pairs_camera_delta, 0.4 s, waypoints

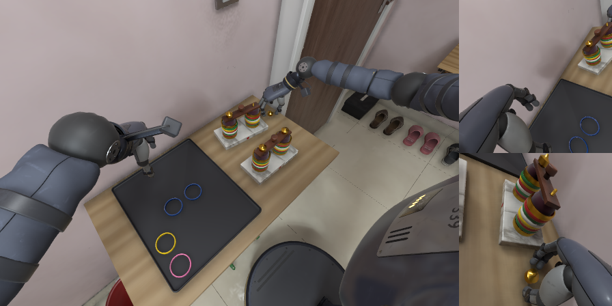R 175 -174 883, 3 58 82, -100 3 2, 38, tips 15 21 124, 23 73 125, 6 73 125, -10 40 66, -21 39 60. L -185 11 479, 3 57 82, 27 79 -56, 64, tips 15 -7 124, 24 -86 126, 6 -86 126, -10 -40 66, -21 -38 59. Base. Camera 645, -3 -57 -82

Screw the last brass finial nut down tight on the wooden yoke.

R: position x=+0 y=+0 z=+0 grip=-13 thumb thumb_x=+0 thumb_y=+7 thumb_z=+0 index index_x=+0 index_y=-9 index_z=+0 middle middle_x=+0 middle_y=-8 middle_z=+0 ring ring_x=+0 ring_y=+0 ring_z=+0 little little_x=+0 little_y=+0 little_z=+0 | L: position x=+0 y=+0 z=+0 grip=-1 thumb thumb_x=+0 thumb_y=+0 thumb_z=+0 index index_x=+0 index_y=+0 index_z=+0 middle middle_x=+0 middle_y=+0 middle_z=+0 ring ring_x=+0 ring_y=+0 ring_z=+0 little little_x=+1 little_y=+0 little_z=-1 | base forward=+0 left=+0 turn_left=+0.0
